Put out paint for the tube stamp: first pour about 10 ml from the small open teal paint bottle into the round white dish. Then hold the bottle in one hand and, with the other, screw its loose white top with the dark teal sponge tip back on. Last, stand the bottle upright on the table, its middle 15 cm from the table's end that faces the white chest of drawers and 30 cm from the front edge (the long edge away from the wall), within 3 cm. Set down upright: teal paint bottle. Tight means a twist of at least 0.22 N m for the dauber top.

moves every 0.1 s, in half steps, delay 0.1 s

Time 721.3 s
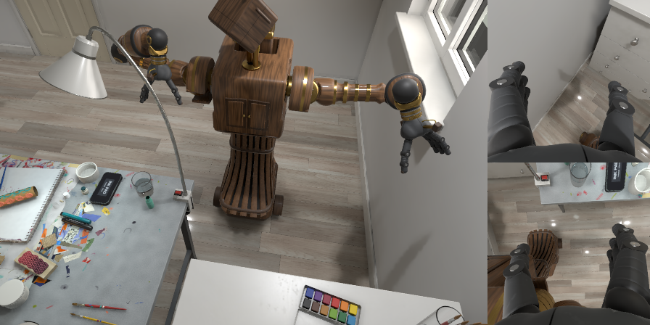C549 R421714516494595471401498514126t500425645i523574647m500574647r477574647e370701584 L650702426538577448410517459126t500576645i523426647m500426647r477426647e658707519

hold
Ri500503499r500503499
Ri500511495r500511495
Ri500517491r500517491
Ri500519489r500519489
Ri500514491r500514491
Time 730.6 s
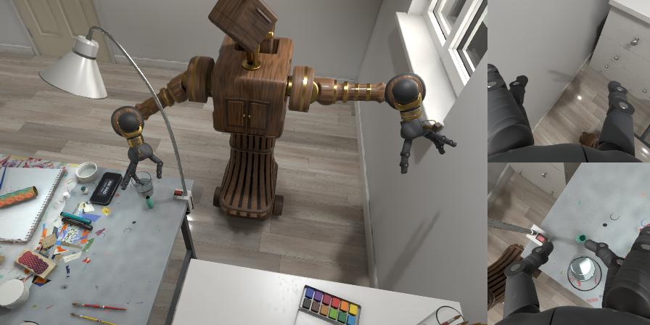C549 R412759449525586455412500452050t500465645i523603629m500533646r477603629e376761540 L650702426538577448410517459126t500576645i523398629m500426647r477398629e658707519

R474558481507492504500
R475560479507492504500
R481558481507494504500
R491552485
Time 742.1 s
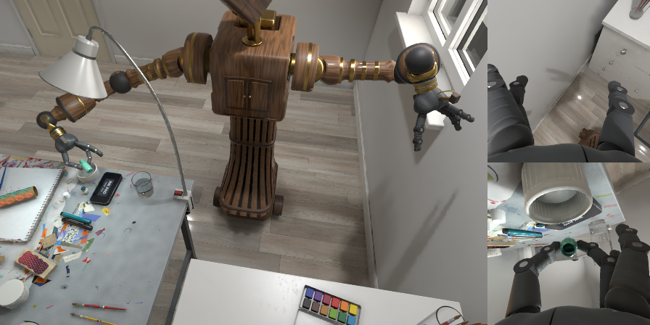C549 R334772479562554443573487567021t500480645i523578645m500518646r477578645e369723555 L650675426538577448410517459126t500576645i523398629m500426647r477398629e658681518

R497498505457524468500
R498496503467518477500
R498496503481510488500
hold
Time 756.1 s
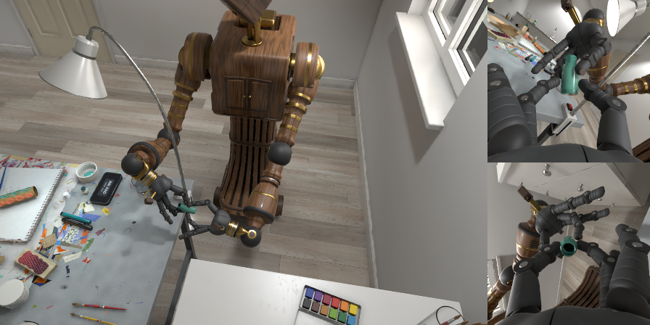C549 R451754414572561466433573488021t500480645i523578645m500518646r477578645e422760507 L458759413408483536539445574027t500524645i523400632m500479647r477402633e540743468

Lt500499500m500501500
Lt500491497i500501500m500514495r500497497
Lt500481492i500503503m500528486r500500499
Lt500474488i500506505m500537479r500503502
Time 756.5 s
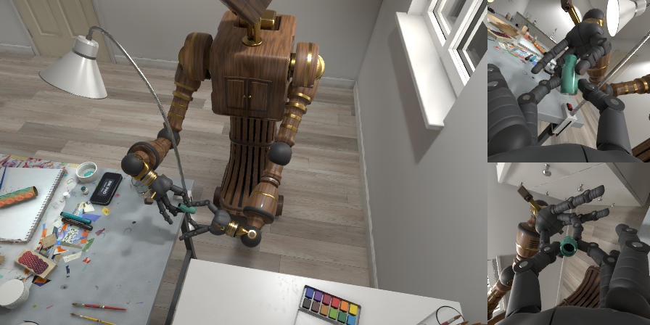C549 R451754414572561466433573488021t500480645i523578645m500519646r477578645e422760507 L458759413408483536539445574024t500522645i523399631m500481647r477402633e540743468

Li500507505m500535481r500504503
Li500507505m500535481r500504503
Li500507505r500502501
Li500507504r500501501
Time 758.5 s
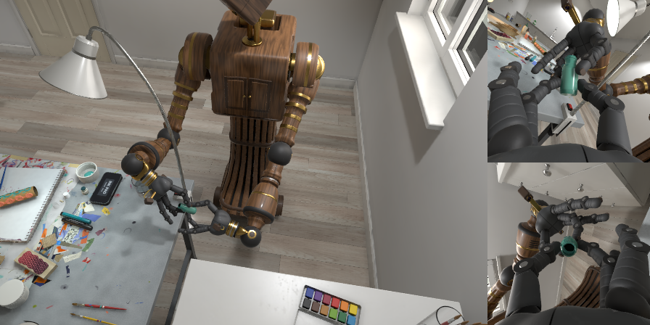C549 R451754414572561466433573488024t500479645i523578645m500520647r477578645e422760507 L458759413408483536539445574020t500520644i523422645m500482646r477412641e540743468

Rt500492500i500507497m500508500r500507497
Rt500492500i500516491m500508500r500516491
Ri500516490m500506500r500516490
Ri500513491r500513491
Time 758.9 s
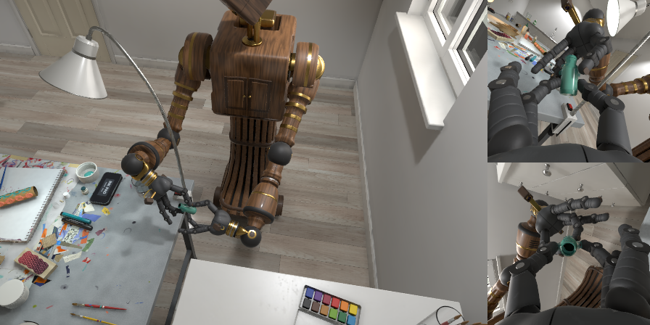C549 R451754414572561466433573488036t500473645i523584642m500526647r477584642e422760507 L458759413408483536539445574020t500521644i523422645m500482646r477412641e540743468

Ri500511492r500511492
R493492503i500509494r500509494
R481482507
R467472510i500502498
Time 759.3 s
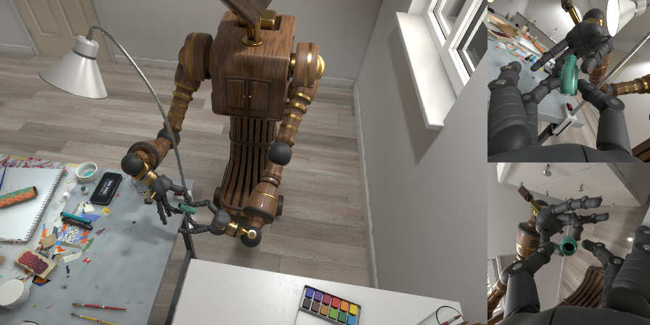C549 R450753414572561466433573488041t500470645i523600631m500529647r477600631e422760507 L458759413408483536539445574020t500521644i523422645m500482646r477412641e540743468

R458466514i500501499r500501499
R444466517504502505500
R427470525507504511500i500504496
R411480531510506518500i500503497
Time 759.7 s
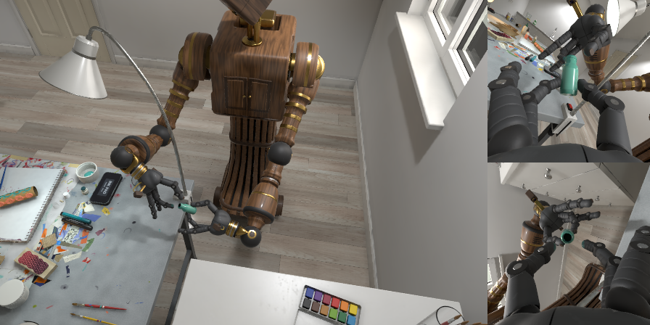C549 R441747417571562466431572489042t500470645i523600631m500529647r477601631e413756508 L458759413408483536539445574020t500521644i523422645m500482646r477412641e540743468

R401490537512508519500
R395500538513508520500i500502498 L499494502497500498500
R394510540513508520500i500503497r500502498 L497488498492500497500
R396514541514510519500 L496482495489502495500
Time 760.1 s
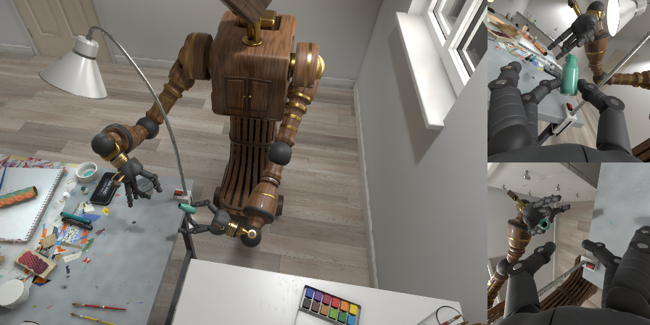C549 R419745424559574468421562499042t500470645i523600631m500529647r477601631e399749512 L458758413408484536539445574020t500521644i523422645m500482646r477412641e540743469

R398518542514510519500 L495474492484502495500
R400522541513508520500 L494472494483502494500
R400524541512508519500r500503497 L494472494483504494500
R400526541513510517500 L494472494483504494500
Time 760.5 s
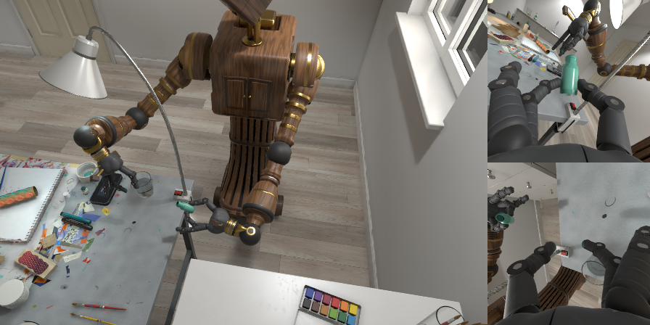C549 R396749432545585473414549510042t500470645i523600631m500529647r477601631e388742520 L457754411408492539538452579020t500521644i523422645m500482646r477412641e539742468

R399526543513510517500 L494472494481502493500
R399528543514510519500 L494472494480502494500
R400528541514510519500 L495472492482502495500
R402532542514510519500 L495472492483502494500
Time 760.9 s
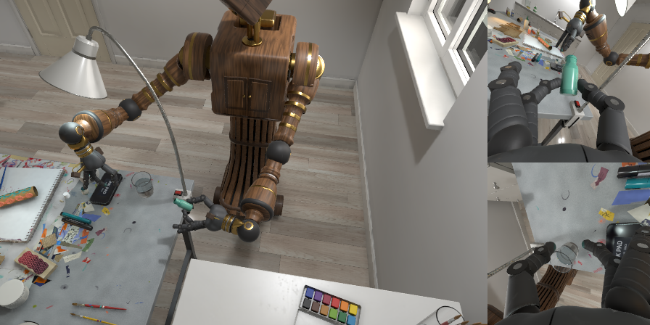C549 R373755441532592478409536521042t500470645i523600631m500529647r477601631e381737528 L455748410409503541537462584020t500521644i523422645m500482646r477412641e538738466

R404534543514510519500 L496474495483502494500
R407538543514512519500 L496472495483504494500
R407542543515512521500 L494472494483504494500
R416546539515512521500 L494472494483502494500
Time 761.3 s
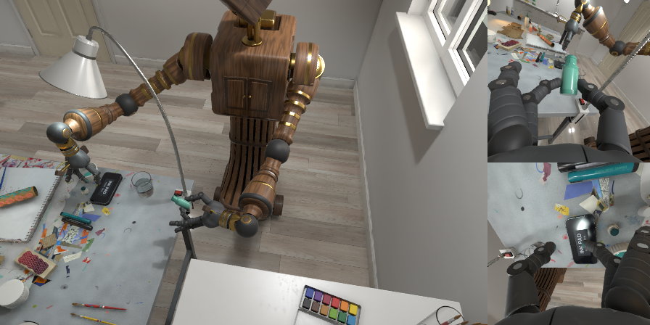C549 R351763451518597486407521531042t500470645i523600631m500529647r477601631e378733531 L454743408410513542537471588020t500521644i523422645m500482646r477412641e537735464

R429552533516512520500 L495472492483502494500
R447550523515510517500 L496476495484502495500
R472540511511506512500 L495482497488502497500
R491526504507502507500 L497488498492502497500
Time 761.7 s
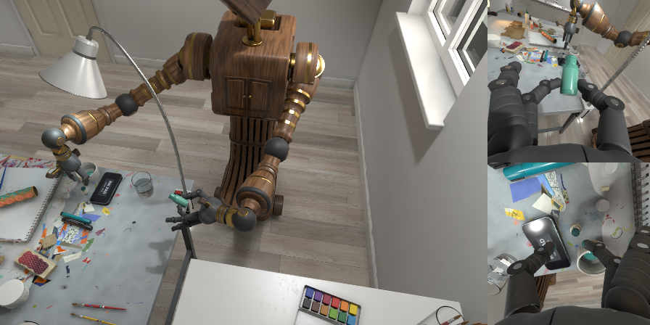C549 R335774458503600497409504540042t500470645i523600631m500529647r477601631e378734530 L453737407412522541538481591020t500521644i523422645m500482646r477412641e535731463

R497510501
R500502500 L502498501
hold
hold
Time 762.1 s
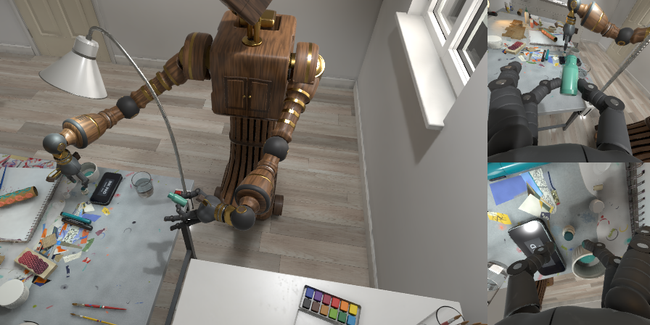C549 R333777459500600500409500541042t500470645i523600631m500529647r477601631e380735529 L453736407412525541538484591020t500521644i523422645m500482646r477412641e535729462

hold
hold
hold
hold
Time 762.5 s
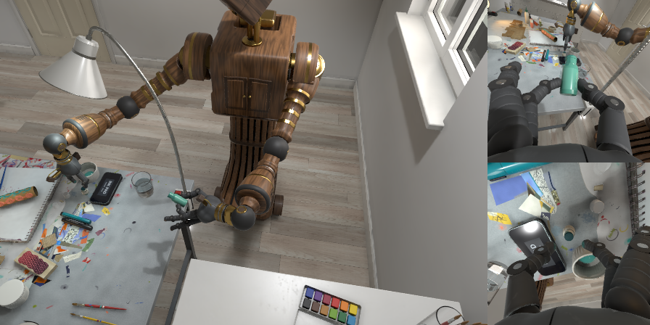C549 R333778458500600500409500541042t500470645i523600631m500529647r477601631e380735529 L453736407412525541538484591020t500521644i523422645m500482646r477412641e535729462

hold
hold
hold
R501512503t500502500i500503498m500498500r500502498
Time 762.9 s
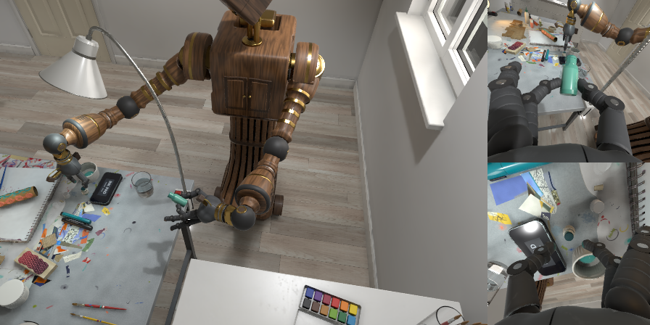C549 R333778458500600500409500541042t500470645i523600631m500529647r477601631e380735529 L453736407412525541538484591020t500521644i523422645m500482646r477412641e535729462

R501526506499502502500m500496499
R500534504t500508498i500500499m500488497r500499500
R498534503t500502499i500501499m500497499r500502498
R501534503t500508499i500497502m500490498r500501499
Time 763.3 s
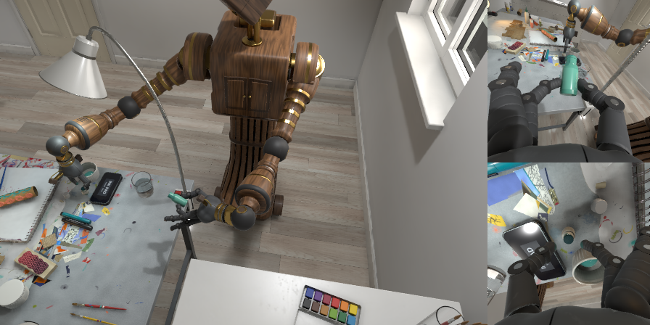C549 R333782459500600500409500542036t500472645i523601630m500525646r477600632e380737530 L453736407412525541538484591020t500521644i523422645m500482646r477412641e535729462

R502530501t500498501i500502499m500504502r500504496
R500526500t500498501
R500522500m500506502
R500512500
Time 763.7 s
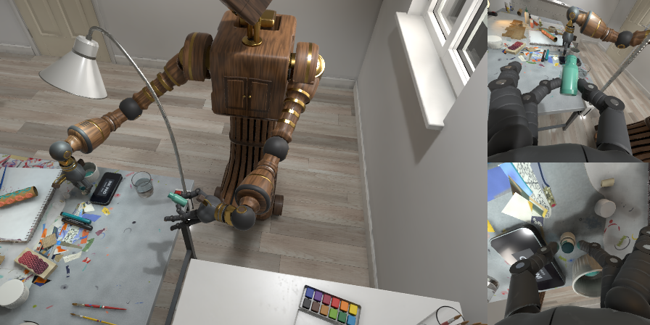C549 R333789459500600500409500542031t500474644i523603629m500523646r477598633e381739530 L453736407412525541538484591020t500521644i523422645m500482646r477412641e535729462

hold
Rm500501500r500504496
hold
hold
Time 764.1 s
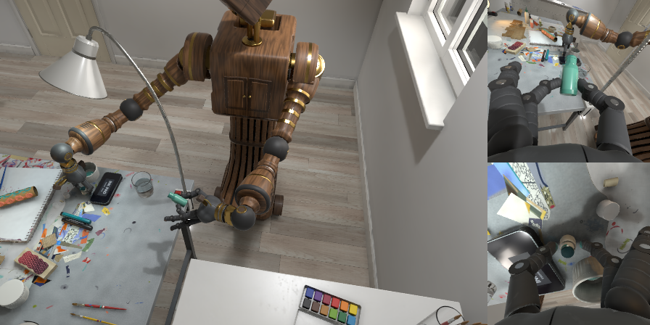C549 R333791459500600500409500542035t500473645i523602630m500525647r477598634e382739530 L453736407412525541538484591020t500521644i523422645m500482646r477412641e535729462

hold
Rt500505500m500495500r500505495
hold
Rm500495500
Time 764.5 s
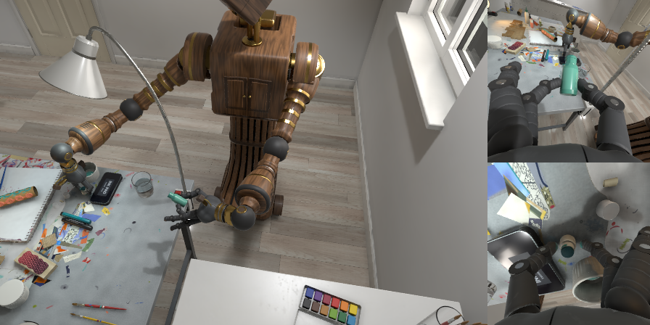C549 R333791459500600500409500542034t500473645i523602630m500525647r477597634e382739530 L453736407412525541538484591020t500521644i523422645m500482646r477412641e535729462

Rt500505500m500494500
Rt500505500m500495500
Rm500494500
Rt500506498i500499500m500488496r500504497
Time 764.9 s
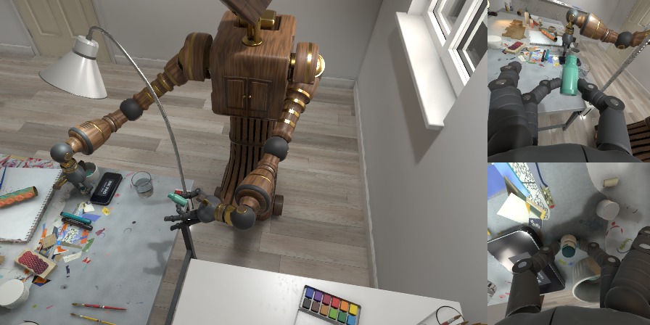C549 R333791459500600500409500542024t500478645i523602630m500520647r477598633e382739530 L453736407412525541538484591020t500521644i523422645m500482646r477412641e535729462

Rt500514494i500497503m500477489r500501499
Rt500520491i500494505m500468483r500497502
Rt500520491i500493505m500470484r500493505
R502488501t500521491i500493505m500469485r500494505
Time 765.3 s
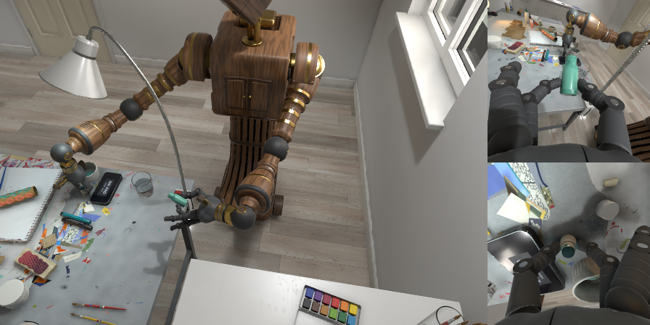C549 R333791459500600500409500542020t500479645i523598633m500518646r477598633e382739530 L453736407412525541538484591020t500521644i523422645m500482646r477412641e535729462

R502470501i500493505r500493505
R504450498499498497500i500493504r500493504
R510436495495496492500i500493504r500494504
R525426487490494486500i500494503r500494504
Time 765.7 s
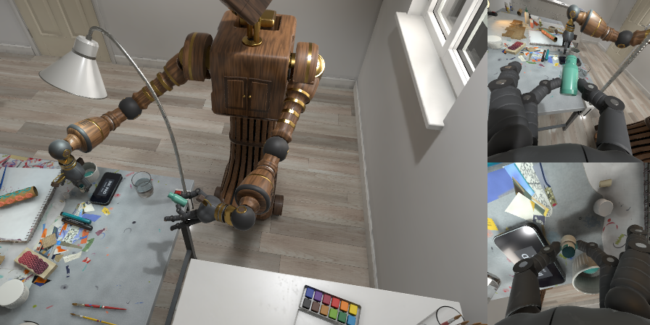C549 R334785459500600499409501542020t500480644i523590639m500518646r477590639e381738530 L453736407412525541538484591020t500521644i523422645m500482646r477412641e535729462

R546418477484490480500i500493503r500493504
R564414467480486475500i500493503r500496502
R574418462478486474500
R581426459480486475500i500496502r500499500
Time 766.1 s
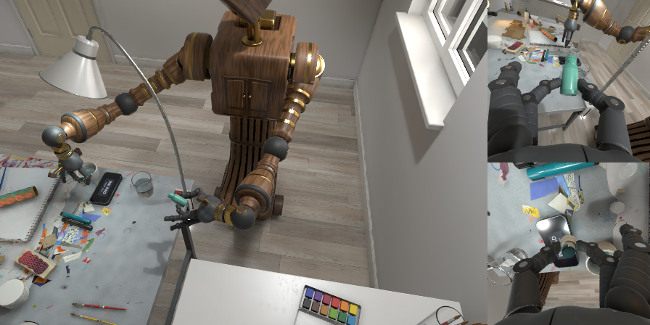C549 R343768454514598489407517534020t500480644i523581643m500518646r477582643e377733532 L453736407412525541538484591020t500521644i523422645m500482646r477412641e535729462

R584432456480488475500r500497501
R588434454480488475500
R590436455482488477500r500496501
R590440455482486477500
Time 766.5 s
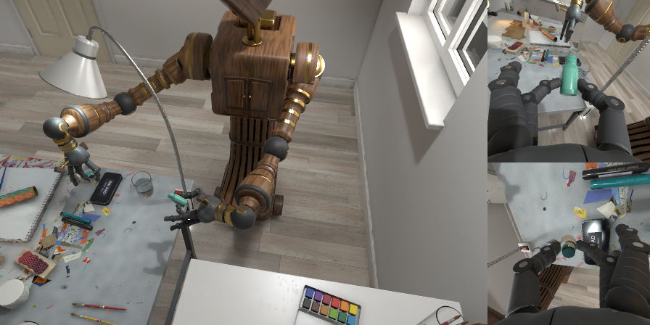C549 R362752445533592477410537521020t500480644i523578645m500518646r477580644e377731530 L453736407412525541538484591020t500521644i523422645m500482646r477412641e535729462

R590442455482486477500
R592444456484488476500
R593444455484488476500
R593446455483486478500
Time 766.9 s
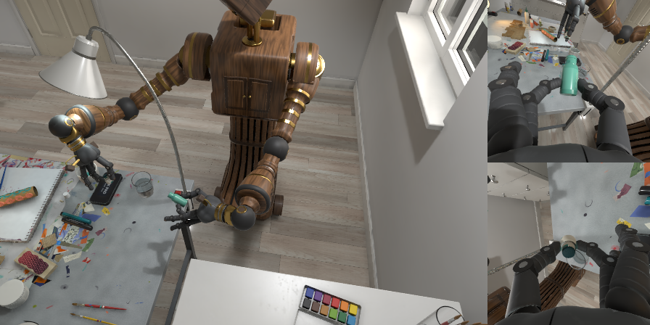C549 R383739435550581470416554507020t500480644i523577645m500518646r477577645e381733522 L453736407412525541538484591020t500521644i523422645m500482646r477412641e535729462

R596450454483486478500
R597454455484486476500
R600458454484486476500
R599470456484486476500
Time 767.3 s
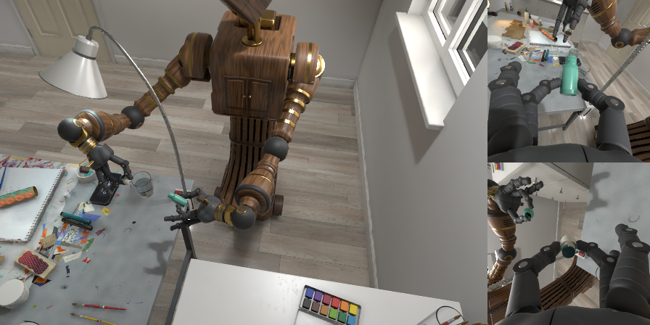C549 R404728425567567468427568491020t500480644i523577645m500518646r477577645e389736511 L453736407412525541538484591020t500521644i523422645m500482646r477412641e535729462

R592482459486486477500
R575492467490488479500
R553502479492492486500
R531504489495496492500
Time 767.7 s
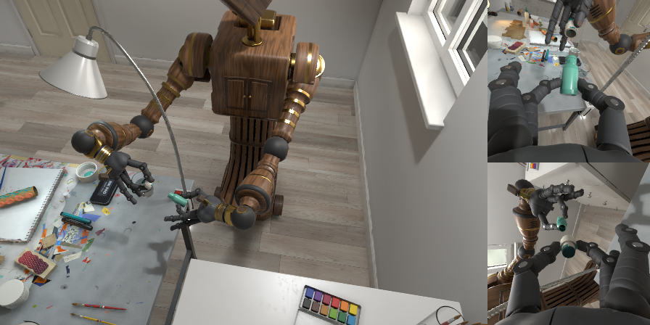C549 R424723416580552470441578477020t500480644i523577645m500518646r477577645e399740502 L453736407412525541538484591020t500521644i523422645m500482646r477412641e535729462

hold
R502500501
hold
hold
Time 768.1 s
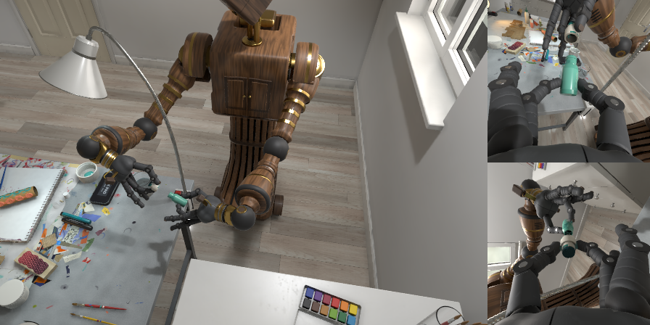C549 R429724415582548471444579475020t500480644i523577645m500518646r477577645e402741501 L453736407412525541538484591020t500521644i523422645m500482646r477412641e535729462

R508506498499500497500
R519512496498502496500
R528516494
R530516493498502499500
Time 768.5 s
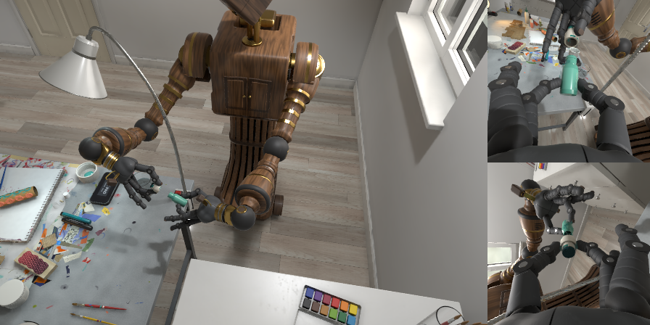C549 R430725415583547470445580474020t500480644i523577645m500518646r477577645e403743502 L453736407412525541538484591020t500521644i523422645m500482646r477412641e535729462

R525514494
R517510496
R508504498
hold
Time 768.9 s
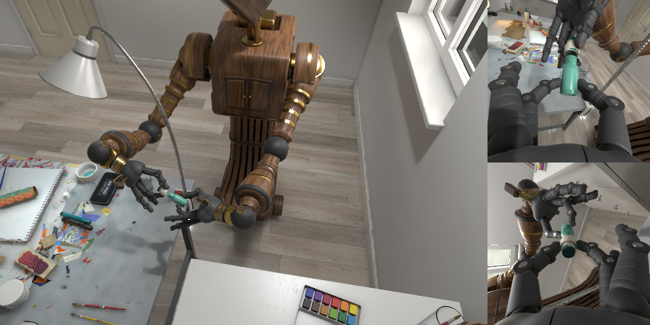C549 R436728413583546469446580474020t500480644i523577645m500518646r477577645e406746502 L453736407412525541538484591020t500521644i523422645m500482646r477412641e535729462

hold
R503500499
R507502497499500497500
R509504496
